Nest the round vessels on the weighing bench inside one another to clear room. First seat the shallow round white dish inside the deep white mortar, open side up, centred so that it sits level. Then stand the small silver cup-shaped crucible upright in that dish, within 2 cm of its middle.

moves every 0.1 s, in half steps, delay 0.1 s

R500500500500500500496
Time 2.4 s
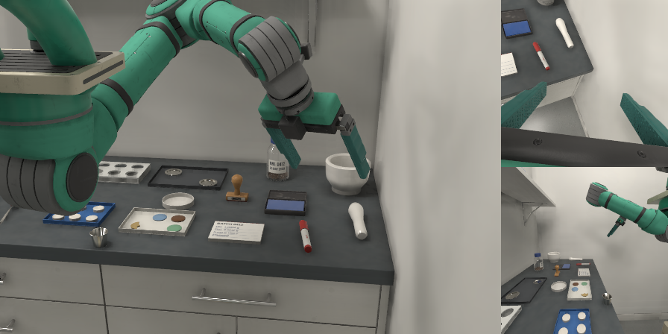C521 R534590476541581541580490441128e462530533

R494504509
R483508523500498500491
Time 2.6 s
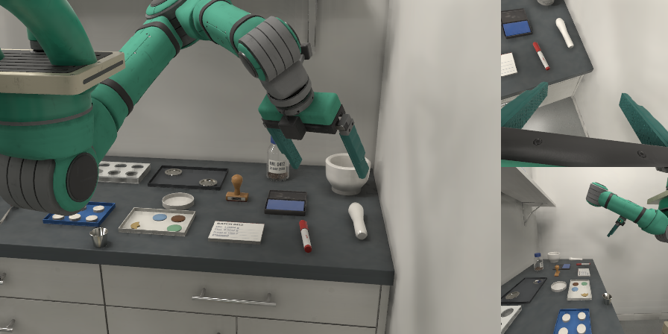C521 R534590476541581541580490441124e462530533

R467516545500496502500
R453524565498494502490
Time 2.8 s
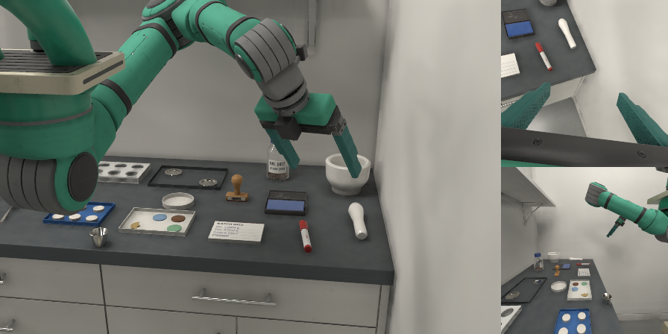C521 R532591479540581542580490442115e459531534

R445532579498494502500
R440532584497492504490
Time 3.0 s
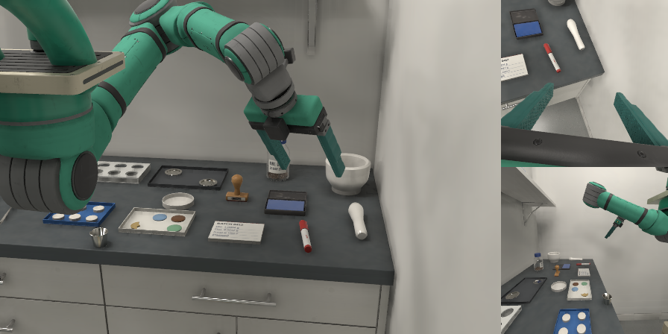C521 R527593485539582542581490443105e452535539

R439532586497490506500
R439532586497490504490e391540531
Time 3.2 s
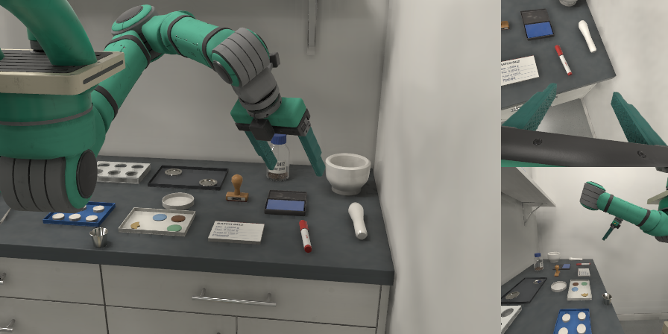C521 R519598496536583542584491446095e441540544

R438534584499490504500
R438534584499488506490
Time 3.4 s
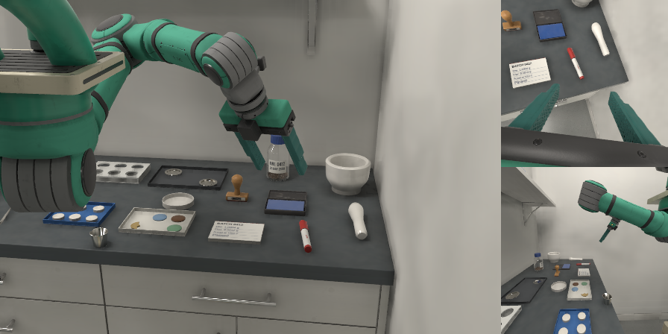C521 R512601505534584542586491449085e428545548

R439534586497488506500
R437532586497488506490
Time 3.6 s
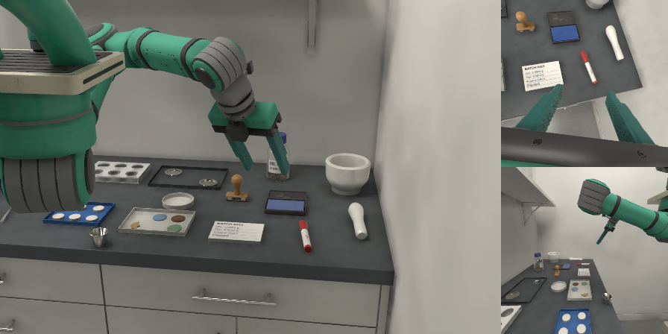C521 R507604512531585543587492452075e417550550

R437532586497488504500
R438534584497486504490
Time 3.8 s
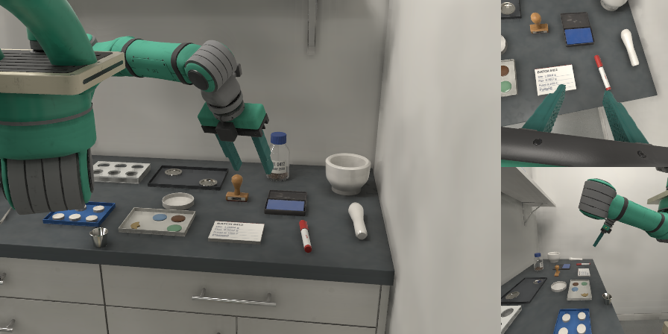C521 R499609524527586543590493457065e404556550

R438534584497486506500
R440532584499488506491e413530478
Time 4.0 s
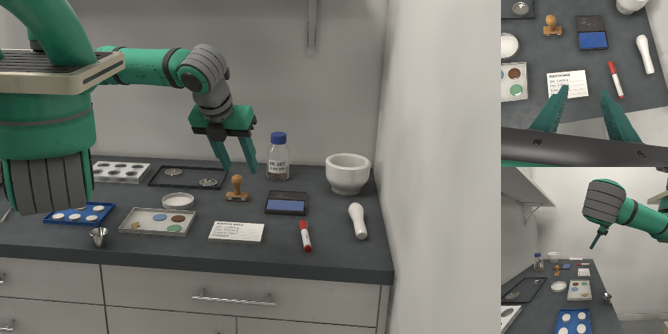C521 R492613533524587543592494462055e393561549

R437532586499488504500
R438532584497488504492
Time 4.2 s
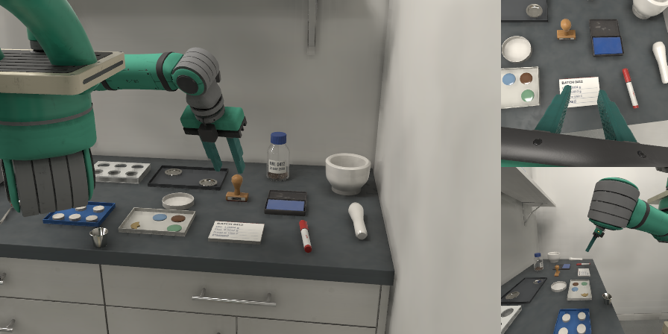C521 R487615540521588543593495465046e383565546

R440534584497488504500
R440532584499488506500
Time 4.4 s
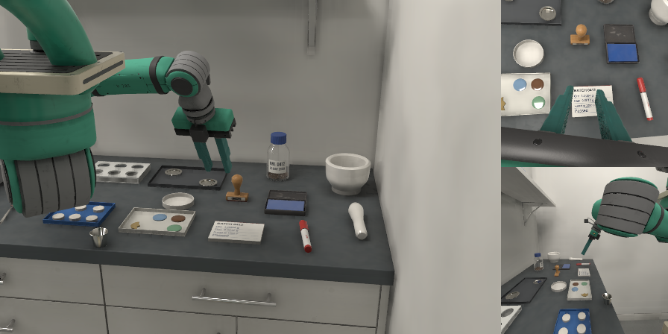C521 R478620551517589542595496470038e374569543

R438536584499490506500
R440538582497490504500
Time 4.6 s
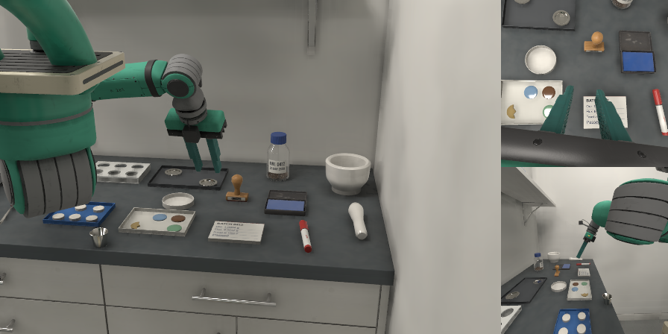C521 R471624560513590542597498474038e368572540

R440542580498490502500
R443546579500492502500e460524474
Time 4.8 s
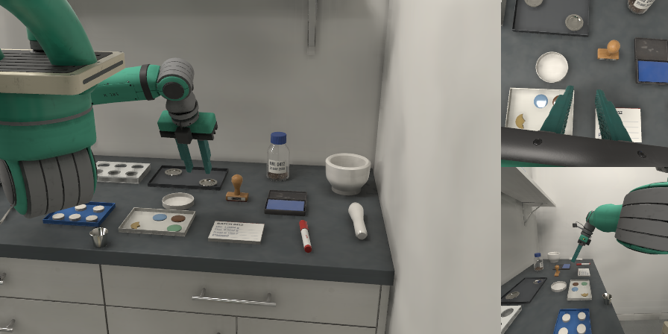C521 R465628569511590541597499478038e362576537

R445546577502494502500
R452546572
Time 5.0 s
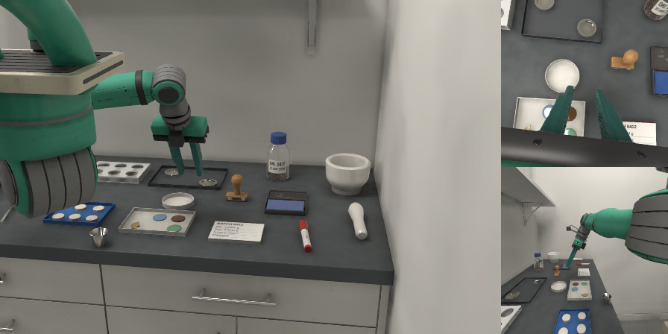C521 R460632576509591541598499480038e358579534

R458542561500498500500
R467536549
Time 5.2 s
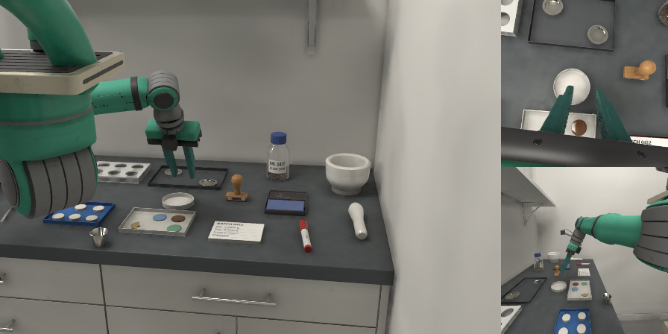C521 R453638585508591541598500481038e355582532

R475528536
R483520525502500500500
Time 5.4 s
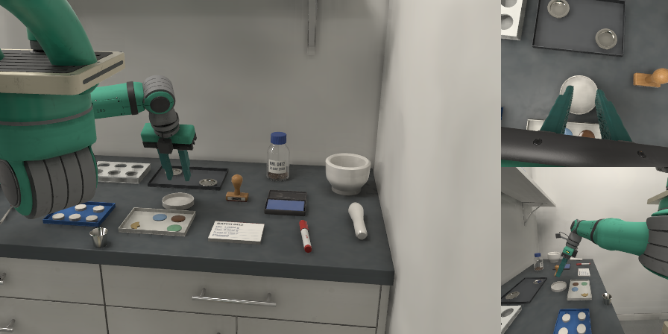C521 R449642590508591541598500482038e353585530

R489512514
hold
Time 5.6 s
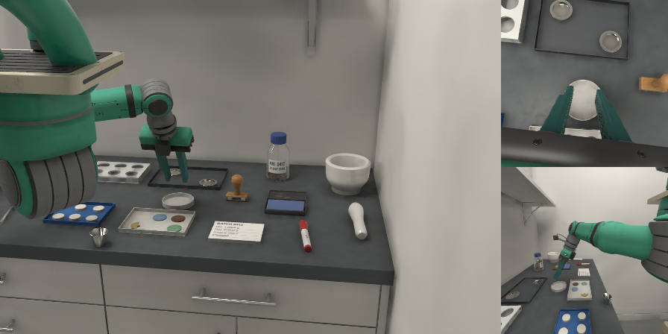C521 R448644592508591541598500481038e352586530

hold
hold
hold
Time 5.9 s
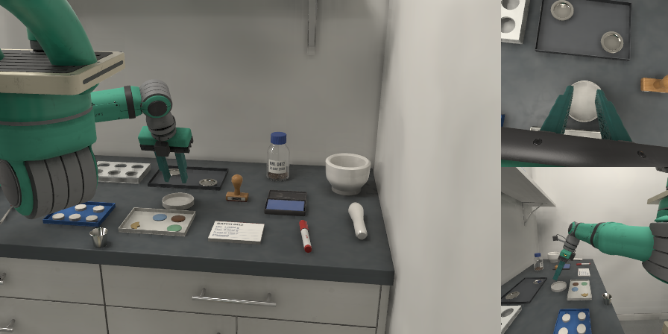C521 R448644592508591541598500481038e351587529

R503512496
R505526495
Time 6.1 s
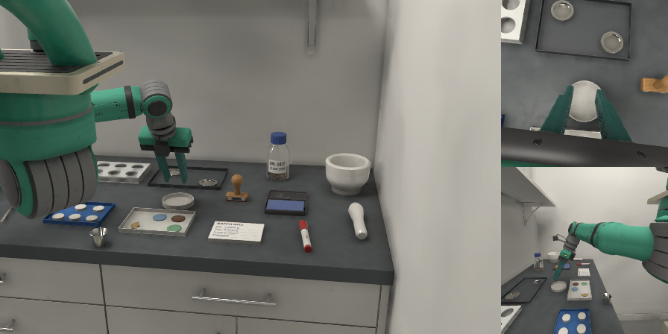C521 R448644592508591542598500481038e351587529

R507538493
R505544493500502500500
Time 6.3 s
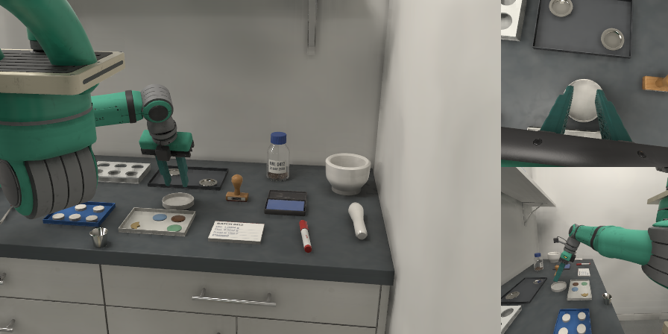C521 R448647592508591542598500481038e352588529

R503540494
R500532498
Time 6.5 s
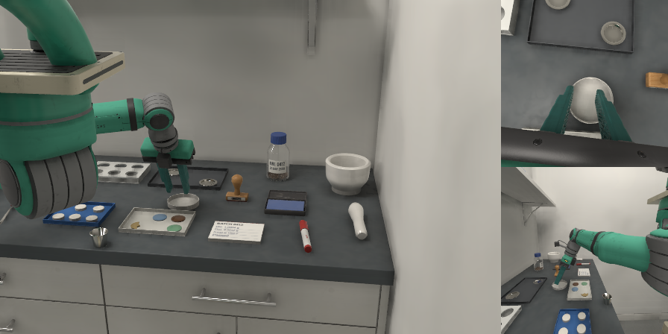C521 R449653591508591541598500481038e352591529

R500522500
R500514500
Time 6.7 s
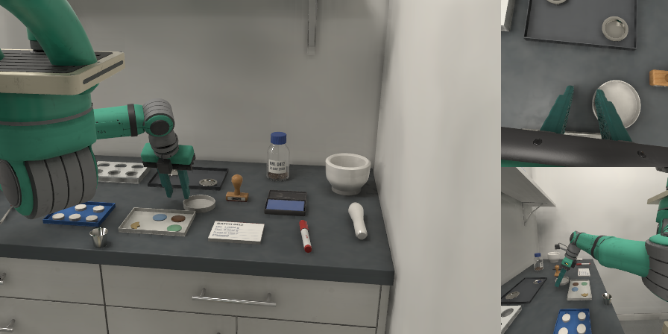C521 R449656591508591541598500481038e352594529

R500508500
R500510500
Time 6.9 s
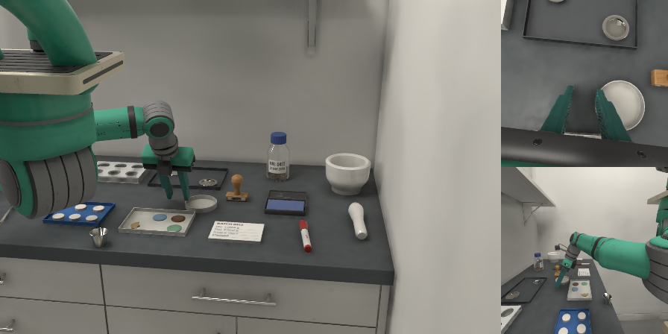C521 R449657591509591542598500481038e352594529

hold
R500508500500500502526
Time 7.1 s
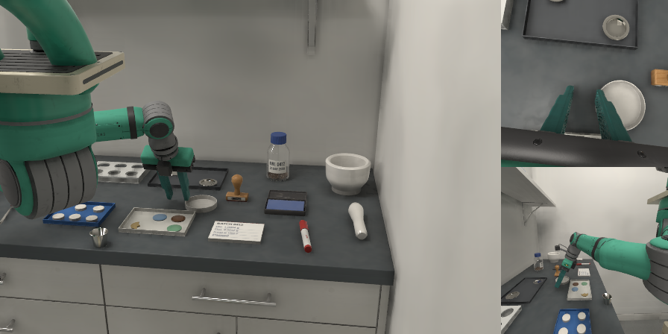C521 R449657591509590542598499481038e352595528

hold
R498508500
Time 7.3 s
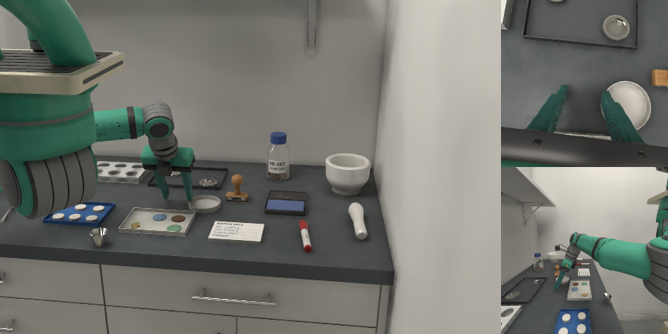C521 R449657591509590542598500481058e352595528

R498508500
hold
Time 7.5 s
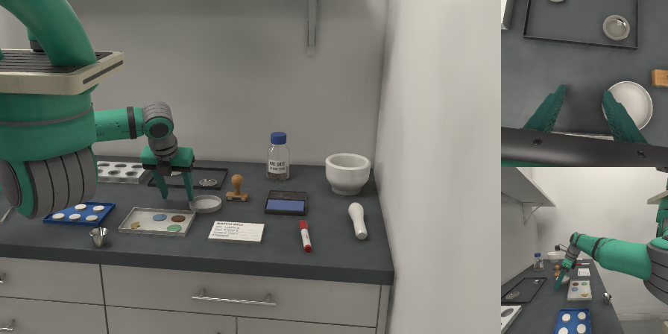C521 R449657591509590542598499481064e352595528

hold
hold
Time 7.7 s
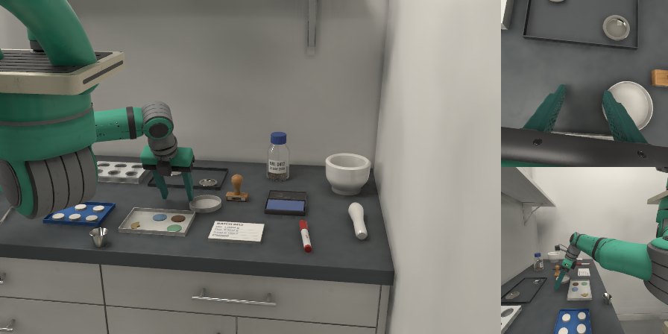C521 R449657591509590542598499481064e351595528

R500494500
R502478498500500502487
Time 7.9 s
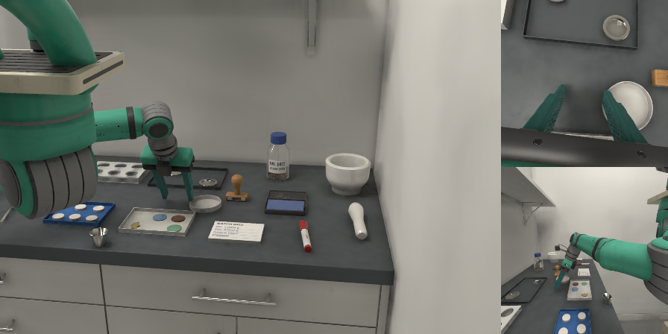C521 R449657591509590542598499481064e351595528

R519462495500504502500
R538456491500508502487
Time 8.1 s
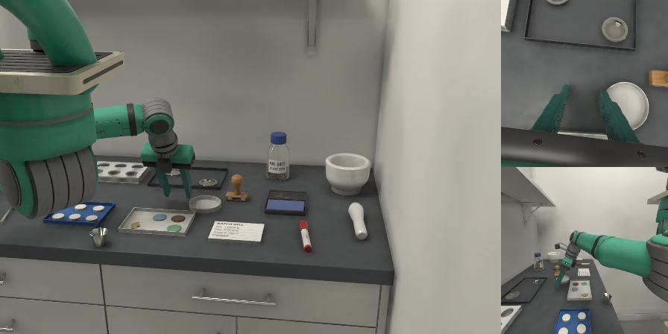C521 R449654591509590542598500480051e352594529

R555468486500512500500e531474528
R562484483500514500500
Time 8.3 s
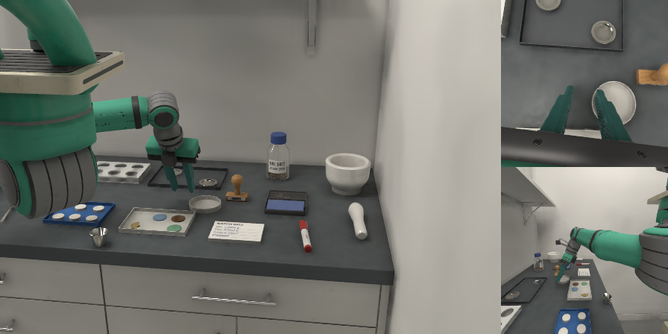C521 R454649590510591541597500477038e354591531

R558494484500512500500
R547498488500510500500
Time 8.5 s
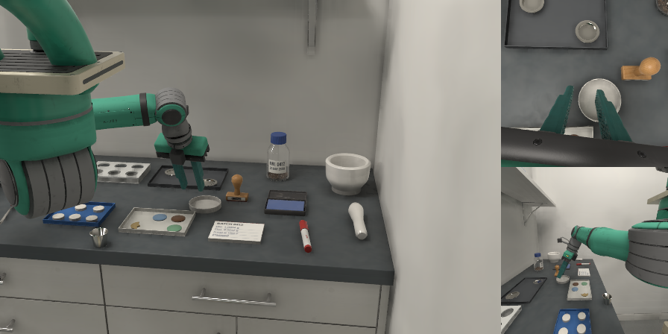C521 R459648588511591541596500473038e358589534

R534498492
R523498494500504500500
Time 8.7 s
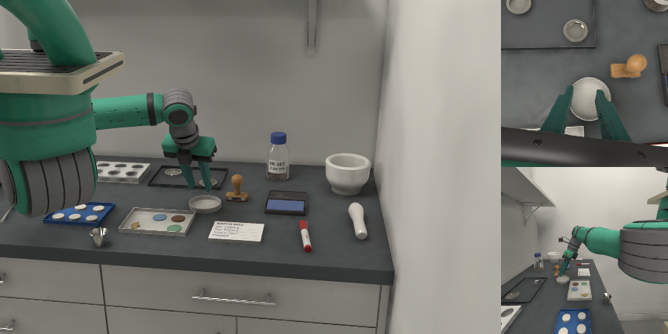C521 R466648587513591540595500469038e361588536

R513498496
hold
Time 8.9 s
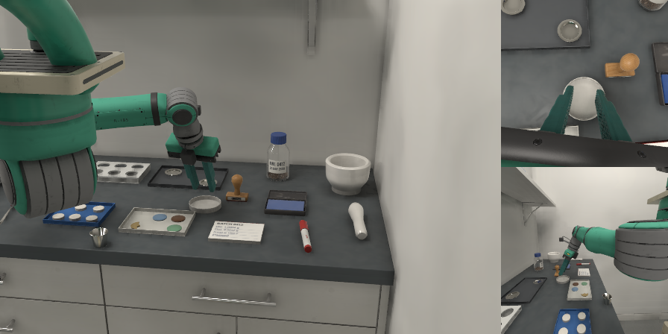C521 R468648586513591540595501468038e364588538

R500500500
hold
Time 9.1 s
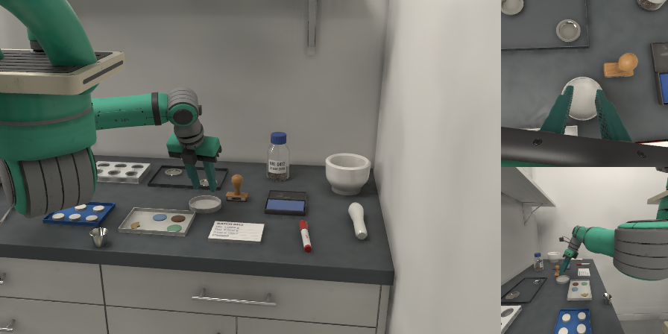C521 R468648586513591540595500468038e364588538

R500502500
R500516500
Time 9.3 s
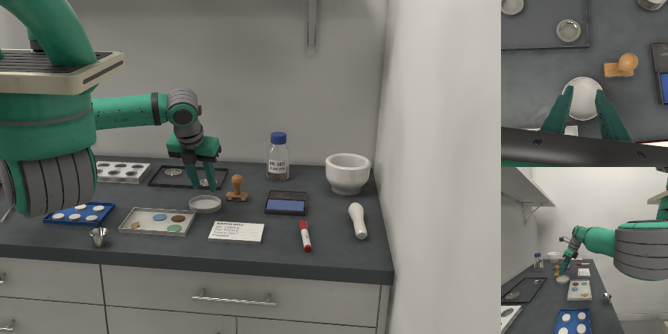C521 R468648586513591540595500468038e364588538

R502530500
R502536500
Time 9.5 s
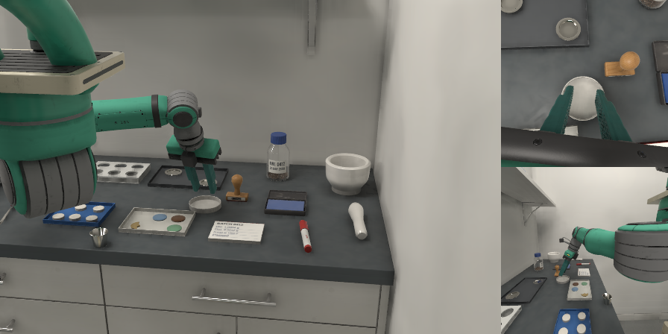C521 R468650586513591540595500468038e364589538

R500534498
R500528500
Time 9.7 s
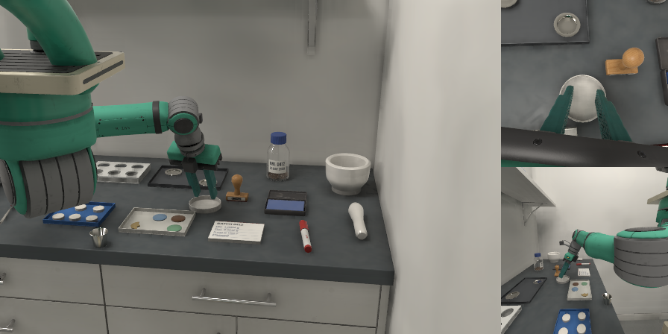C521 R468653586513591540595500468038e364592538

R500518500
R500510500
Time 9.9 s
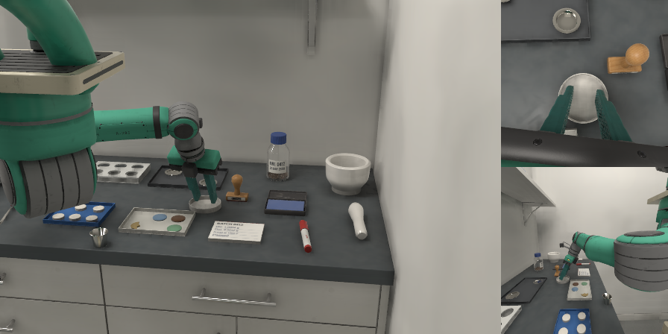C521 R468656586513591540595500468038e364594537

R500506500
hold
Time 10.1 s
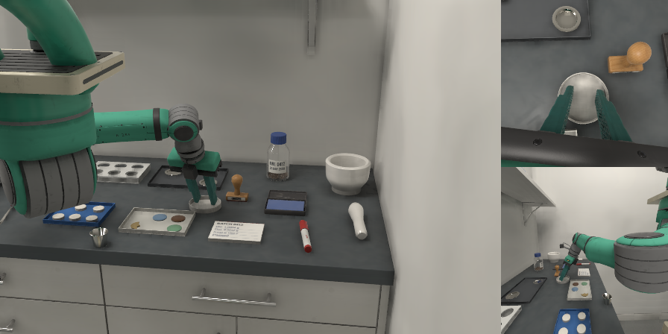C521 R468658586513591540595500468038e364595537

R500500500500500500526
hold
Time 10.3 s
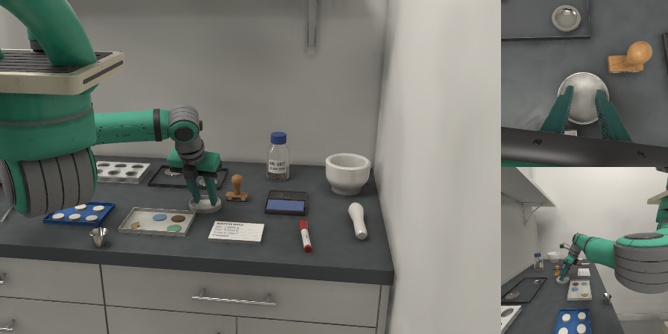C521 R468658586513591540595500468038e364595537

R498498502
hold
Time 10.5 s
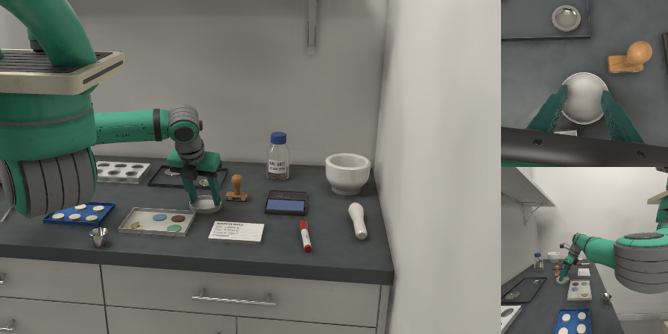C521 R468658586513591540595500468059e364595537

hold
R500500500
hold
R500498500
R500482500
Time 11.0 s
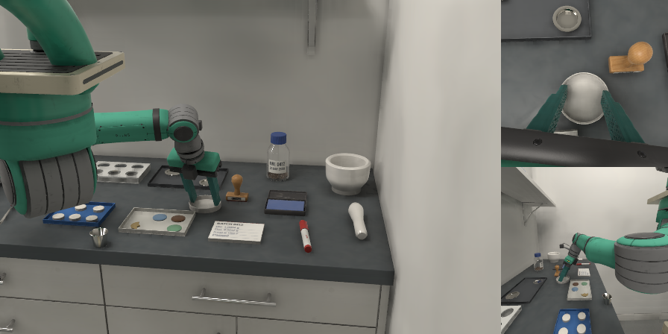C521 R468658586513591540595500468059e364595537

R500460500
R504430501
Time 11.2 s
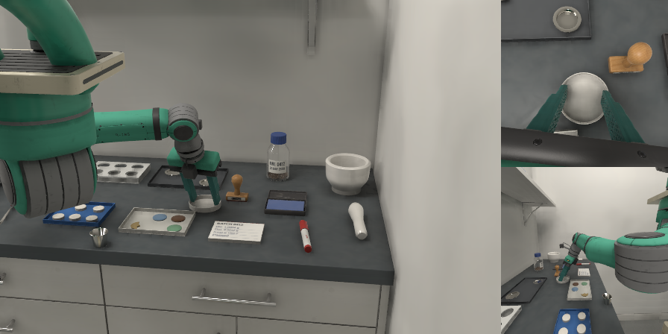C521 R468656586513591540595500468059e364594537

R510408502
R523398506500504500500e517434515
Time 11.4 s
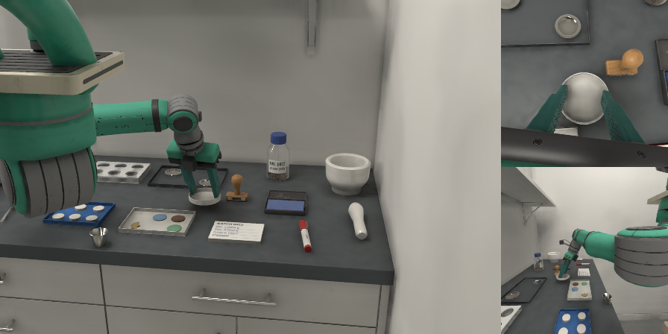C521 R468649586513591540595500468059e364590538

R539400511500508500500e531434520
R558412515500510500500e550444526
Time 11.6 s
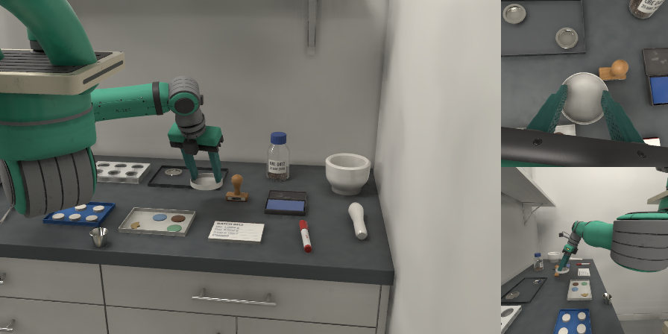C521 R470638587514590540594500467059e366583539

R578428518498512500500e568456531
R593450525500512500500e581468533
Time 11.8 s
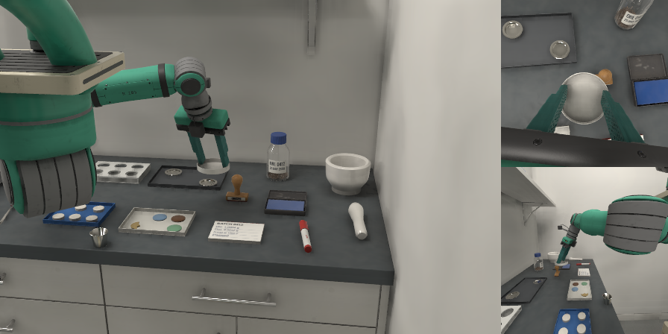C521 R476628588515590540593500463059e371576542

R600468529500512500500e590478533
R607484528500514500500e592490529
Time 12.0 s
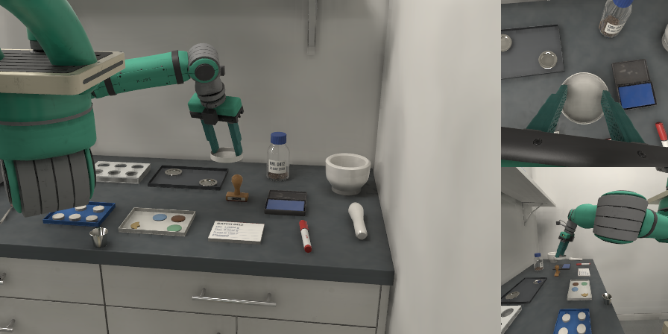C521 R486622591517591538591500459059e380573546

R607492528502514498500e593496523
R609500528502514498500e594500519
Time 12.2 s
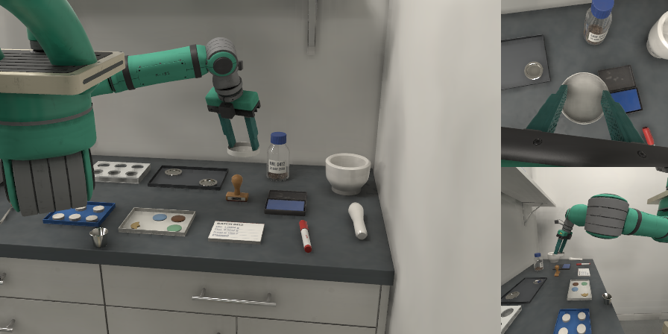C521 R494621594518591537590500456059e390571549

R609500528502514498500e597502516
R609500528502514498500e598502510
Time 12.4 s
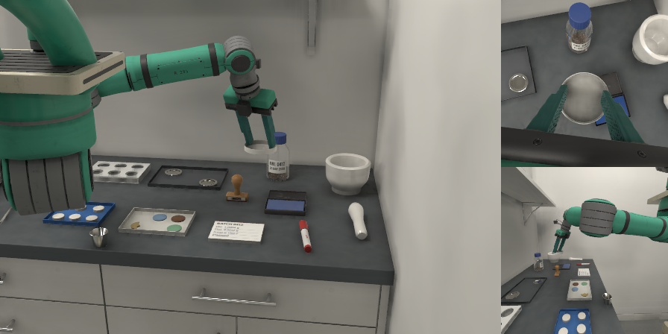C521 R506620597520591536587500451059e401571552

R606500530502514498500e599502506
R606502530500514498500e602502500
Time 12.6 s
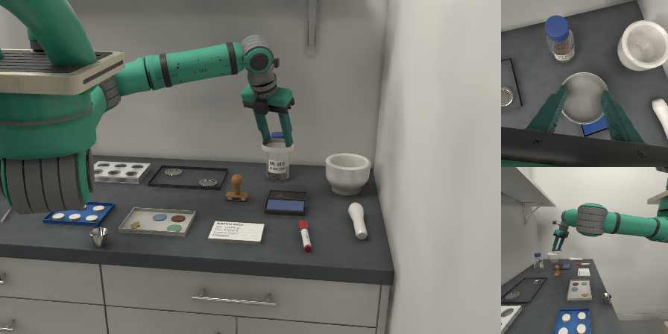C521 R521620601523591535584500445059e412571553

R608502530500512498500e605502495
R608504530502512498500e610502488
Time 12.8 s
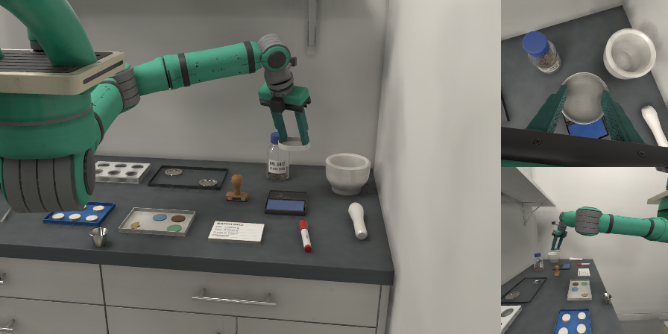C521 R533620604525591533581500441059e423571553

R607506528504510501500e613502480
R602512529502508498500e615506474
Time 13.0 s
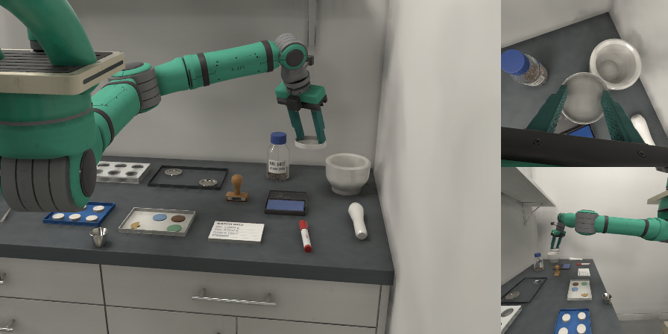C521 R541620606526591532579499438059e436571552

R597520528502506498500e612508468
R579530525
